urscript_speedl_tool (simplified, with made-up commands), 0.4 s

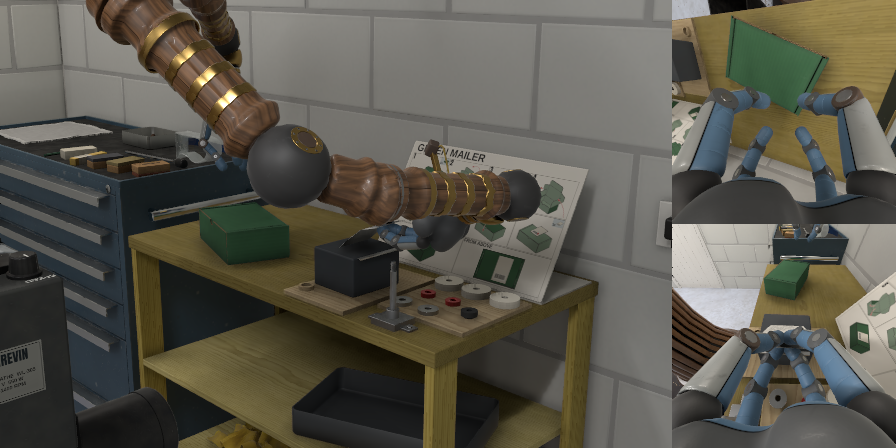R 92 429 1543, -66 35 66, 67 66 32, 2, tips 0 -11 179, 11 0 178, 1 11 178, -10 0 179. L -217 399 1974, 15 93 -34, -99 16 0, 60, tips 0 40 179, 40 0 179, 0 -39 179, -40 0 179. Base. Camera 573, 0 27 96, 100 0 0

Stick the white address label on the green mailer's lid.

right: speedl(in_tool([0.061, -0.064, -0.018, 0.00, 0.00, 0.00]), a=5)
right: rq_move(255)
right: set_thumb([0.000, 0.000, 0.000])
right: set_index([0.000, 0.000, 0.000])
right: set_middle([0.000, 0.000, 0.000])
right: set_ring([0.000, 0.000, 0.000])
left: speedl(in_tool([0.001, 0.000, 0.000, 0.00, 0.00, 0.00]), a=5)
left: rq_move(177)
left: set_thumb([0.000, 0.000, 0.000])
left: set_index([0.000, 0.000, 0.000])
left: set_middle([0.000, 0.000, 0.000])
left: set_ring([0.000, 0.000, 0.000])
set_base([0.000, 0.000, 0.000])
